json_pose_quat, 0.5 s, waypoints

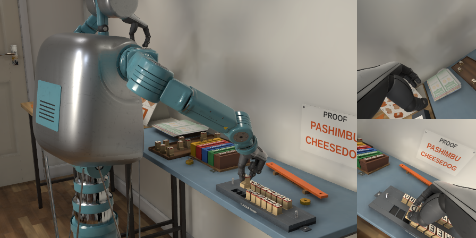R 244 -528 82, -2 35 -94, 98 -17 -8, 5, tips 16 32 124, 16 59 125, 7 45 63. L 412 250 429, 0 0 -100, -100 0 0, 39, tips 15 -19 124, 24 -74 125, 6 -74 125. Base. Camera -729 -1403 589, 61 75 -24, 77 -64 -3
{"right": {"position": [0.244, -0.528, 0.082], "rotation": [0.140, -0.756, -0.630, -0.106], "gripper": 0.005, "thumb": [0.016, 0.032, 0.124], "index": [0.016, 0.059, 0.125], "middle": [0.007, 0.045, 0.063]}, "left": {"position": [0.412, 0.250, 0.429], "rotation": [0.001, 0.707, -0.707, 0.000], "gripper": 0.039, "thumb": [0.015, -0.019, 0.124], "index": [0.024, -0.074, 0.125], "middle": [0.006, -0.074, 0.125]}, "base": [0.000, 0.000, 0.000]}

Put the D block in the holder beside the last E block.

{"right": {"position": [0.244, -0.527, 0.061], "rotation": [0.139, -0.759, -0.627, -0.106], "gripper": 0.000, "thumb": [0.018, 0.050, 0.118], "index": [0.019, 0.041, 0.118]}, "left": {"index": [0.024, -0.073, 0.126]}}
